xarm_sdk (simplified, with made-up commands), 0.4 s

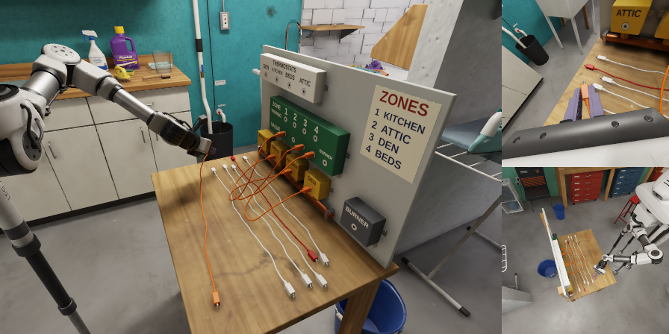R 722 283 104, 61 48 -63, 61 -79 -1, 13. Base. Camera 494 -615 585, 34 78 -52, 91 -40 0
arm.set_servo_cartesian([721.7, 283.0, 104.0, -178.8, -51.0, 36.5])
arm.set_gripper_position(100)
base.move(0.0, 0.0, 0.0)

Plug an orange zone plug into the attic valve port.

arm.set_servo_cartesian([783.1, 285.1, 105.5, -178.6, -51.0, 18.5])
arm.set_gripper_position(0)
